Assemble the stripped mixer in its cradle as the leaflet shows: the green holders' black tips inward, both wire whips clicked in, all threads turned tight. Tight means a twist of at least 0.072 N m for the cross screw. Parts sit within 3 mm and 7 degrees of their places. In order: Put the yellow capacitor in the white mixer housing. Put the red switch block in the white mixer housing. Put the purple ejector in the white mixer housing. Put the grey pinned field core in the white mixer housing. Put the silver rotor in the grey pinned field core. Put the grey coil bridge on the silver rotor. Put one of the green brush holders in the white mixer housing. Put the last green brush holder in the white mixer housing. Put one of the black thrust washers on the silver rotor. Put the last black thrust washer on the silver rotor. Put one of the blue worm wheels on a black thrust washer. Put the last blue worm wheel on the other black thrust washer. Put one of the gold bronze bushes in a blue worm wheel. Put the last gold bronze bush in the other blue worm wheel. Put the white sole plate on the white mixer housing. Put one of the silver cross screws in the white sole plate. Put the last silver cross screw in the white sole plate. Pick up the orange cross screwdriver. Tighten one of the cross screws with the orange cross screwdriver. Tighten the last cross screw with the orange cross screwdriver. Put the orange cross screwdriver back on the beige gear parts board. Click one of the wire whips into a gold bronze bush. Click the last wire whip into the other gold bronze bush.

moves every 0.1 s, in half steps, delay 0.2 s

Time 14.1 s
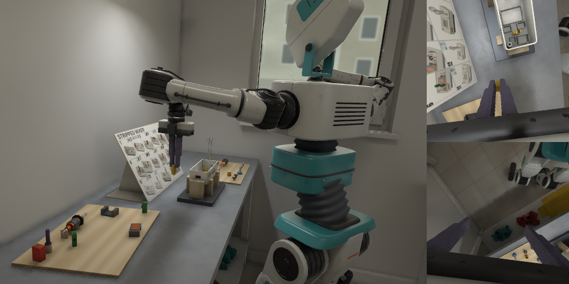C511 R613546599500600500418500443128e686494589 L469580531500600499595500468011e461503457

L556486562502492499500e511480568
L540492546e512482551
L524498528502498499500
L510500512
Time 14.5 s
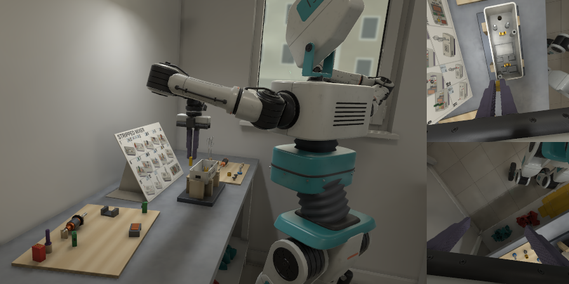C511 R613545599500600500418500443128e686494589 L483575546500600499597500475011e463498475

hold
hold
hold
L508504493
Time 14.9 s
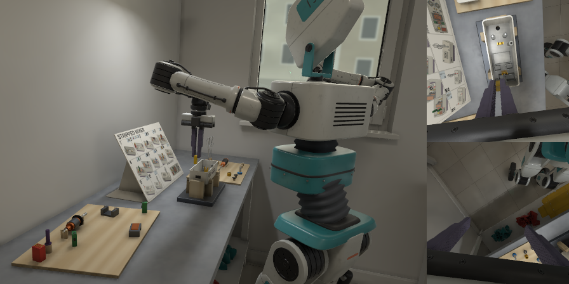C511 R613545599500600500418500443128e686494589 L486575550500600500597500475011e464497479

L517508486500498500500
L512520490
L503532497
L500540500
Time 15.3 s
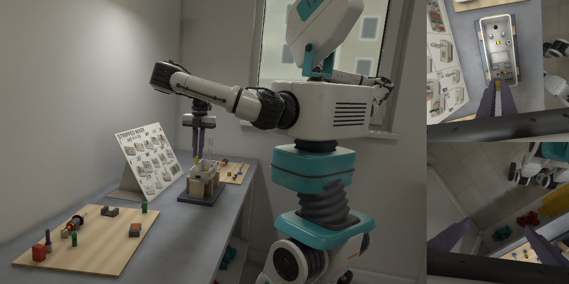C511 R613546599500600500418500443128e686494589 L488576549500600500597500476011e464497479

L500538500
L500532500
L500524500
L500520500
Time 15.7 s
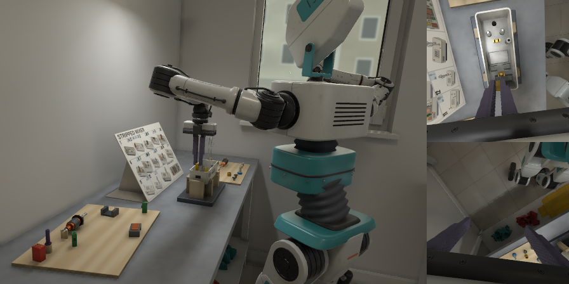C511 R613546599500600500418500443128e686494589 L488584548500600500597500476011e463500479

L501520502
L500522500
L500526500
L498516501
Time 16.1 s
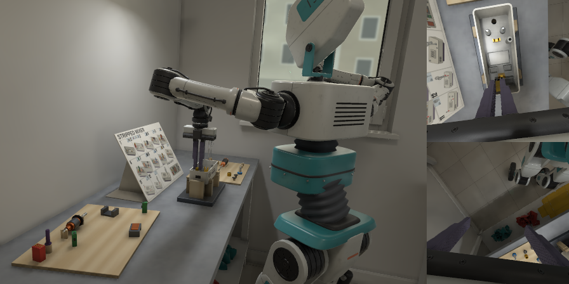C511 R614545599500600500418500443128e686494589 L488587548499600500597501476011e463502480

L500502500
hold
hold
L500500500500500500510
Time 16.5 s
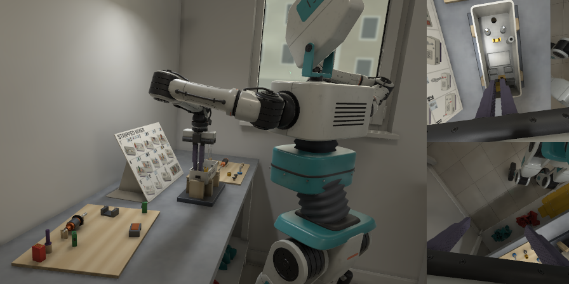C511 R613546599500600500418500443128e686494589 L488591548500600500597500476011e463504481

L500500500500500500504
hold
hold
hold
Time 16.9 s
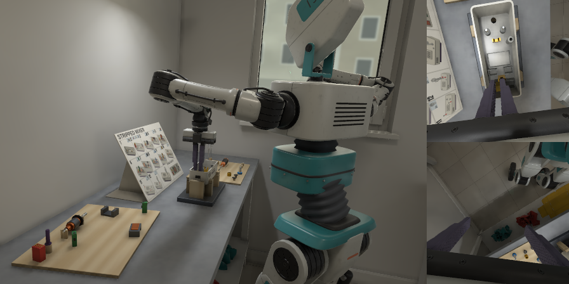C511 R613545599500600500418500443128e686494589 L488591548500600500597500476020e463504481

hold
L500496500
L500482500
L500466500
L500460500
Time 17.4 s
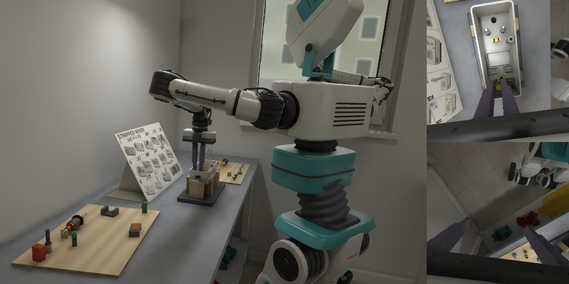C511 R613546599500600500418500443128e686494589 L488591548500600500597500476015e463504481

L500462500
L500476500e501486497
Le502488499
hold
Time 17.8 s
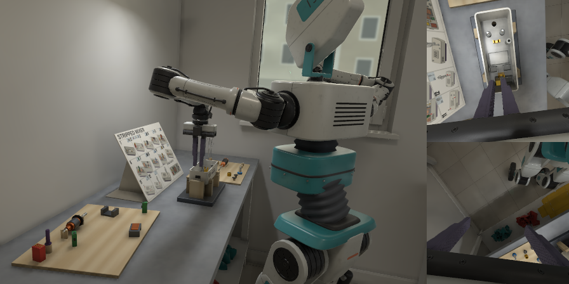C511 R613546599500600500418500443128e686494589 L488583548500600500597500476015e463501479

hold
L500478500
L500454500
L500432500
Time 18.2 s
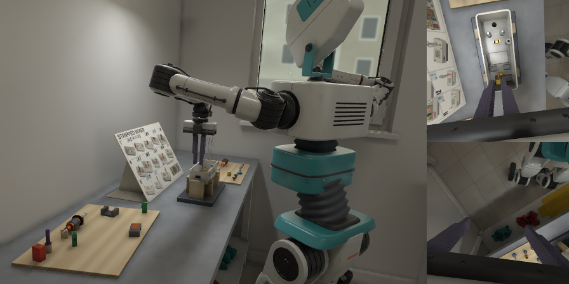C511 R613546599500600500418500443128e686494589 L488582548500600500597500476015e463499479

L500416500
L500408500
L500410500
L500426500
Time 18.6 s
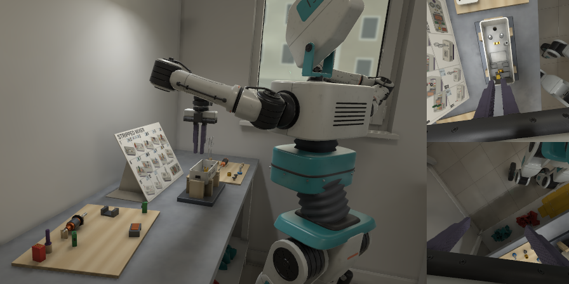C511 R613546599500600500418500443128e686494589 L488568548500600500597500476015e464494477

L502448499e508476499
L500472500e506482500
hold
hold
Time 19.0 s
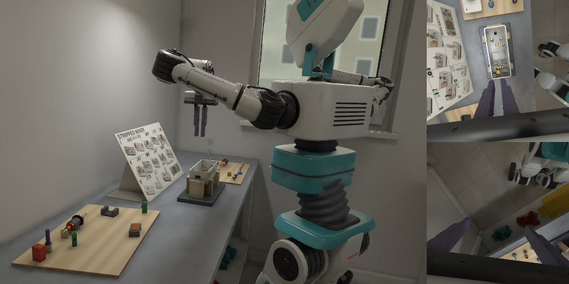C511 R613545599500600500418500443128e686494589 L489552548500600500597500476015e466488477

hold
hold
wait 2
L498498494500494500500
L496494487500486500500
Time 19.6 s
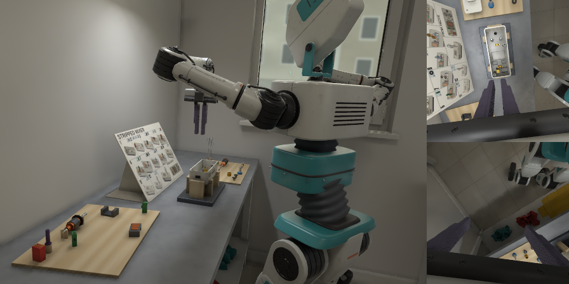C511 R613546599500600500418500443128e686494589 L488550548500600500597500476015e466487477

L493490477500476500500
L490488470500466500500
L486486463500456500500
L486486456498448501500
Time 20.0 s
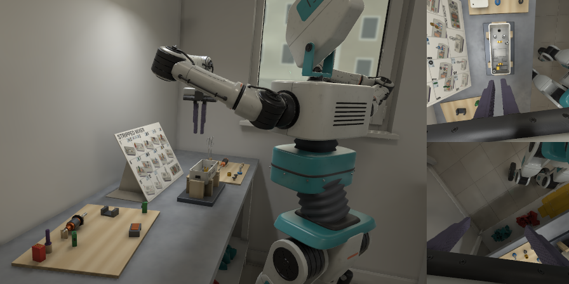C511 R613546599500600500418500443128e686494589 L487549545500600500599500490015e466487474

L486484450498440501500
L489484445498436501500
L489484440498432501500
L491486440500430500500
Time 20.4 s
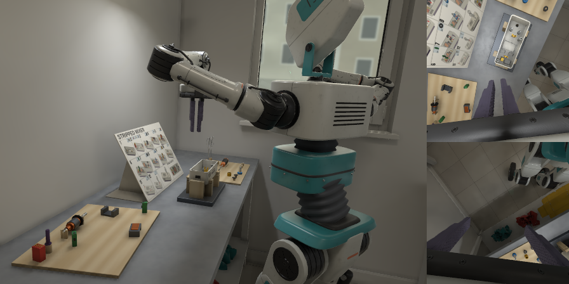C511 R613546599500600500418500443128e686494589 L484546535500600500595500531015e465487464

L494488441500430500500
L494490443498432501500
L498492446498436501500
L501496451500440500500
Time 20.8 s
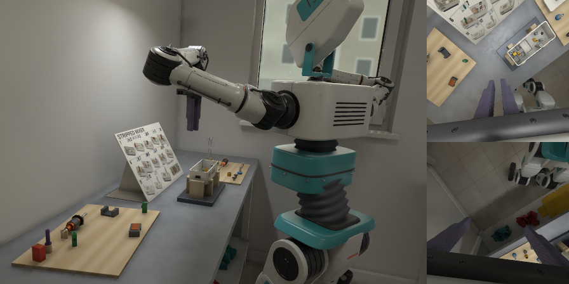C511 R613545599500600500418500443128e686494589 L482543521500600500566500575015e465490451

L501498458500446500500
L501498464498454501500
L503498470499464498500
L503500478499472498500
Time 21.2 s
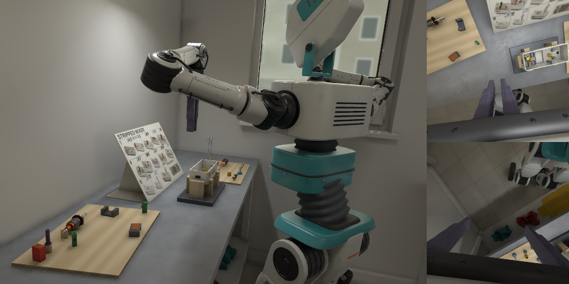C511 R613545599500600500418500443128e686494589 L482542512500600500532500595015e466494441

L502500487500482500500
L500500494
L499500498498498501500
hold
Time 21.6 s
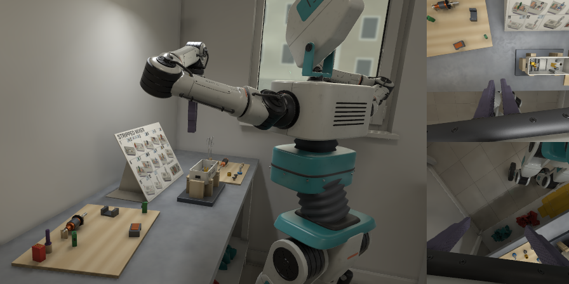C511 R613545599500600500418500443128e686494589 L483542507500600501510499599015e467497437

hold
hold
L484508497500500500509
L464518493
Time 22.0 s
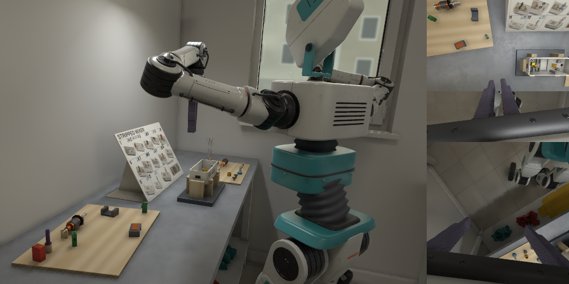C511 R613546599500600500418500443128e686494589 L483542507500600500510500600015e467497437

L441530487
L423540483
L411546478
L407548471
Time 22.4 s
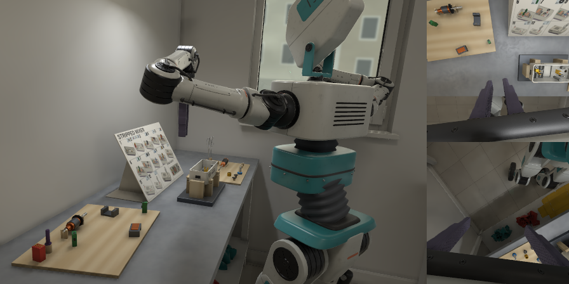C511 R613546599500600500418500443128e686494589 L473546505500600500509500600024e467501434

L407548465
L408548462
L409546458
L411546451
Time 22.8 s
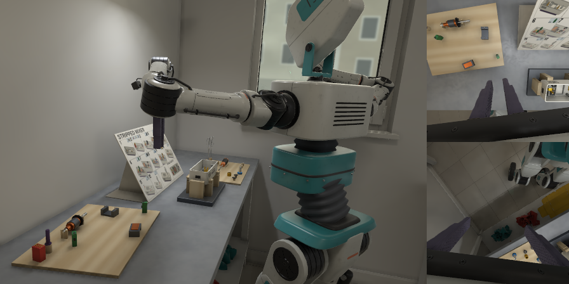C511 R613545599500600500418500443128e686494589 L453557498501600500509500600024e469509428

L415544443
L417544438
L422542435
L425542429
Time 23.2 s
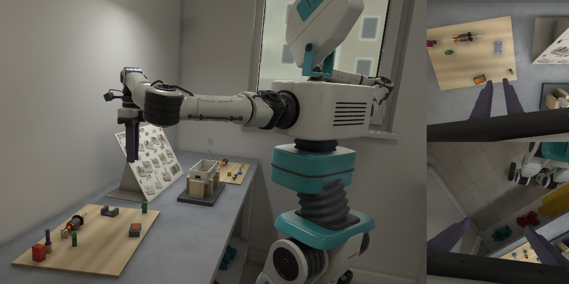C511 R613546599500600500418500443128e686494589 L434567487501600500510500600024e471513424

L428540426
L433540423501500502500
L436540420
L442540416
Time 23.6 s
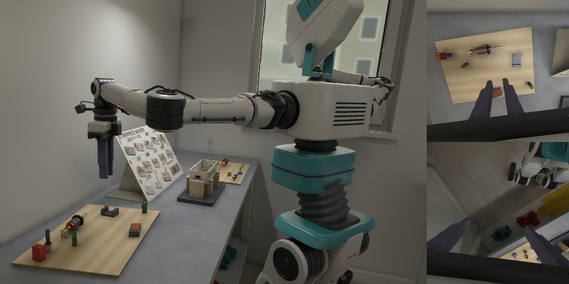C511 R613546599500600500418500443128e686494589 L419576471501600500510500600024e473516421

L445540413
L448538410
L452536408
L456536407
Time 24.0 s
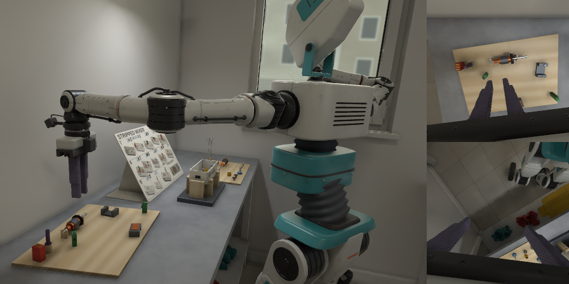C511 R613546599500600500418500443128e686494589 L406585452501600500510500600024e474517420

L459536410
L463534417
L469524436
L478514459
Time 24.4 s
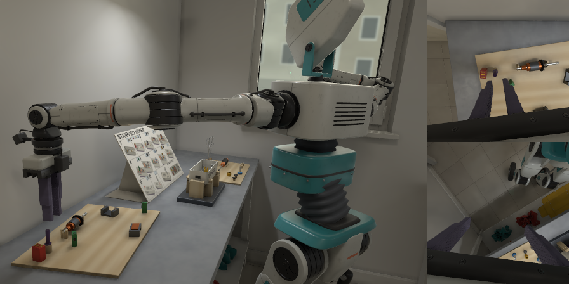C511 R613545599500600500418500443128e686494589 L397593432501600500509499600024e471516423

L488508481
hold
L497500499
hold
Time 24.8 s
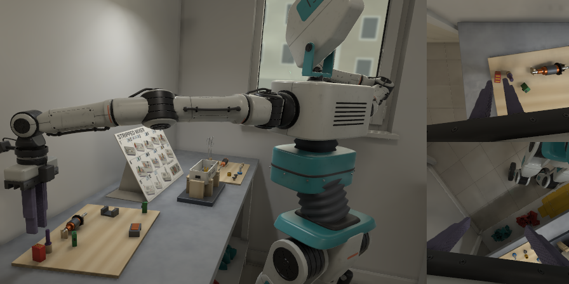C511 R613546599500600500418500443128e686494589 L394596424500600500510500600024e467516431

hold
L501516502500514500500
L503532501500526500500
L504544499500530500500
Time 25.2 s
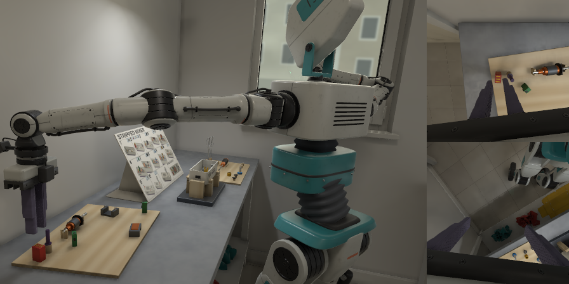C511 R613546599500600500418500443128e686494589 L393596424500600500511500599024e467516431

L504546499500528500500
L501538497500516500500
L498526501
L498514501
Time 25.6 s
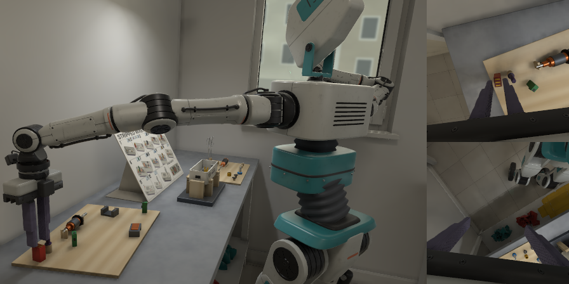C511 R613545599500600500418500443128e686494589 L394606424500600500531500595024e466519433

hold
hold
hold
L502500499500500500476
hold
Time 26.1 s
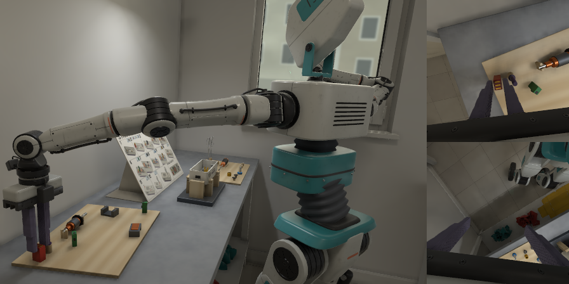C511 R613546599500600500418500443128e686494589 L394608424500600500532500595024e465522435

hold
hold
hold
hold
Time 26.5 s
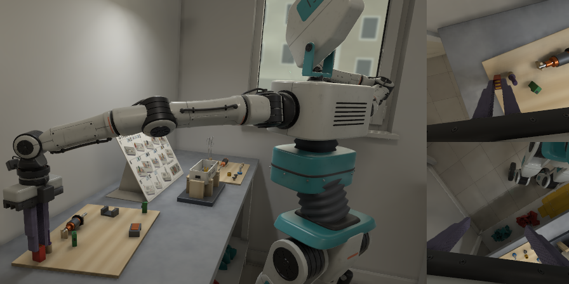C511 R613546599500600500418500443128e686494589 L394608424500600500532500595017e466521435

L498490501
L498470501
L503444501500502500500
L506424504500504500500
L518422517500512500500
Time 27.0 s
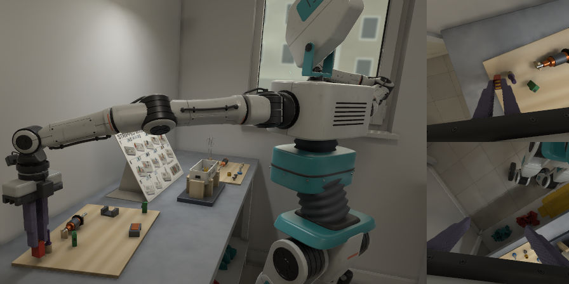C511 R613546599500600500418500443128e686494589 L394604424500600500532500595017e466520434

L536436539500528500500
L547450556500542500500
L561468573499554498500
L574482586501562497500
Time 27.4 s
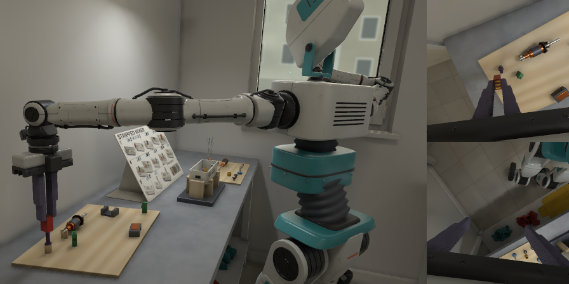C511 R613546599500600500418500443128e686494589 L399589430499600500546501589017e473516421

L579488590501566497500
L579490590501566496500
L579490590501566496500e506506494
L579490590501568496500e500504500
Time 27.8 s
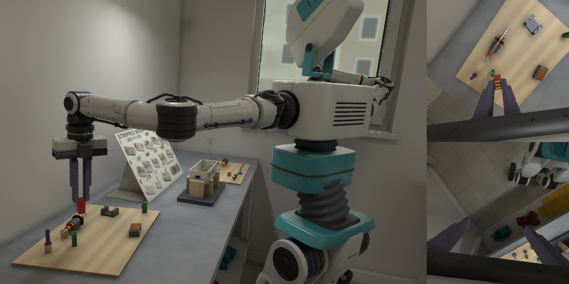C511 R613545599500600500418500443128e686494589 L414584448498600500581502559017e480519411

L580492592501568497500e496502506
L580492592501566497500
L580490592501566496500
L580490592501568496500
